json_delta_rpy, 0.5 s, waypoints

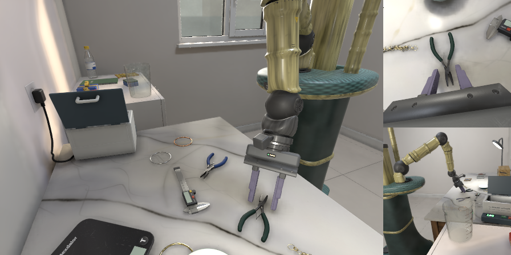R 484 318 775, 39 26 -89, 56 -83 0, 40. Camera 780 562 1132, -40 -81 -43, -89 45 -3

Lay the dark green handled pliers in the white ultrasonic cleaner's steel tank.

{"arm": {"position": {"x": 0.7, "y": -2.1, "z": -0.7}, "rotation": {"roll": 0.0, "pitch": 0.0, "yaw": -0.7}, "grip": 0.00}}
